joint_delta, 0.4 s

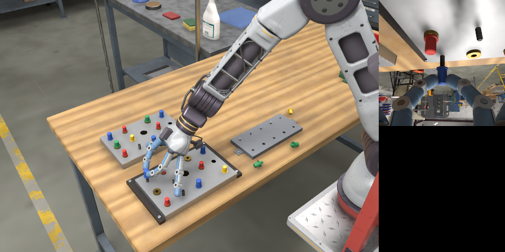R joints -38 26 121 -90 -25 -34, 690 444 60, 13 63 -76, -98 18 -2, 126, tips 18 -104 128, 18 105 127, -18 13 147, -18 -13 148. Torso joints 383. Camera 73 761 757, 64 -46 -62, -59 -80 -2

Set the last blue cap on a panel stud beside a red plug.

R500504501512500486500t500500501i500501499m500494498r500506498
